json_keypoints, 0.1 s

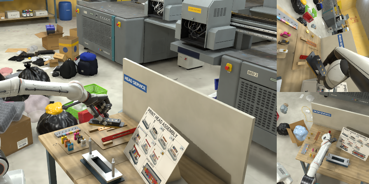R 644 149 190, 50 -26 -83, 48 88 1, 19, tips 22 39 176, 21 94 178, 9 64 89, -14 61 80, -31 60 72. Base. Camera 220 -1445 1055, 33 86 -39, 94 -35 3
{"arm": {"points": [584.6, 180.4, 289.4, 635.0, 131.9, 189.9, 653.5, 166.0, 190.3], "thumb": [22.0, 38.9, 176.2], "index": [21.1, 93.7, 177.6], "middle": [9.1, 64.4, 88.8], "ring": [-14.0, 61.4, 79.6], "little": [-31.2, 59.9, 72.4]}, "base": [0.0, 0.0, 0.000]}

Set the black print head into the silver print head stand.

{"arm": {"points": [575.6, 154.5, 308.8, 621.9, 103.2, 209.9, 636.6, 122.0, 209.9], "thumb": [24.7, 69.6, 166.2], "index": [26.1, 64.2, 167.7], "middle": [9.1, 64.1, 89.2], "ring": [-14.1, 61.9, 79.3], "little": [-30.6, 59.9, 72.3]}, "base": [-0.1, 0.1, 0.000]}
